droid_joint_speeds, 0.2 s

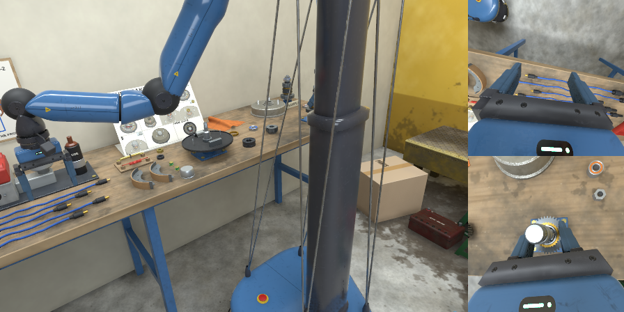R joints 59 2 87 32 -75 111, 394 -522 93, 57 5 -82, 9 -100 0, 49. L joints 72 27 76 0 -103 -72, 242 703 181, 0 0 -100, 0 100 0, 94. Torso joints 815. Base. Camera -630 731 569, 74 -52 -43, -61 -79 -8

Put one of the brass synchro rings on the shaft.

[0.00, 0.00, -0.01, 0.00, 0.01, -0.01, 0.30, 0.00, 0.00, 0.00, 0.00, 0.00, 0.00, 0.00, 0.000, 0.000, 0.000, 0.00]
